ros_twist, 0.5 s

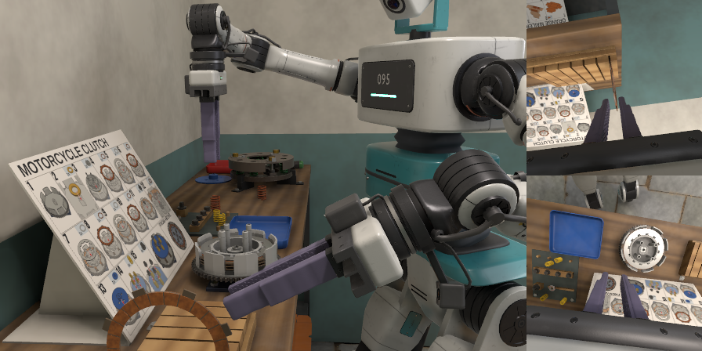R 488 -71 1040, 0 0 -100, 38 93 0, 26. L 549 425 965, 82 -34 -46, 39 92 0, 20. Base. Camera 657 900 1196, -27 -94 -20, -96 28 -2

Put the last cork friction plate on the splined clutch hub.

right_twist: {linear: {x: 0.000, y: 0.000, z: 0.000}, angular: {x: 0.00, y: 0.00, z: 0.00}}
right_gripper: {position: 0.026}
left_twist: {linear: {x: 0.017, y: -0.004, z: -0.009}, angular: {x: 0.00, y: 0.00, z: 0.00}}
left_gripper: {position: 0.020}
cmd_vel: {linear: {x: 0.000, y: 0.000}, angular: {z: 0.000}}
